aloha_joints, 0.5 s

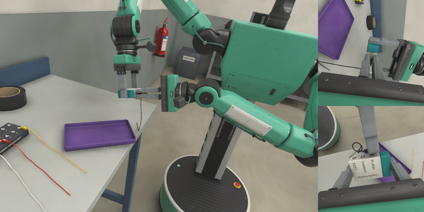R joints 0 129 -23 124 136 -35 94, 439 -442 148, 26 28 -93, 97 -6 25, 79. L joints 62 -10 -75 86 -119 33 -108, 451 -398 163, 2 -96 -29, -27 -28 92, 6. Torso joints 612. Camera 1012 -226 447, -86 -16 -48, -27 95 17
[1.074, -0.177, -1.306, 1.507, -2.078, 0.574, -1.877, 0.05, -0.002, 2.258, -0.398, 2.161, 2.375, -0.610, 1.638, 0.72, 0.612]

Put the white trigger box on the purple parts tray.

[1.075, -0.205, -1.313, 1.469, -2.075, 0.563, -1.888, 0.00, 0.001, 2.256, -0.397, 2.162, 2.377, -0.611, 1.636, 0.63, 0.612]
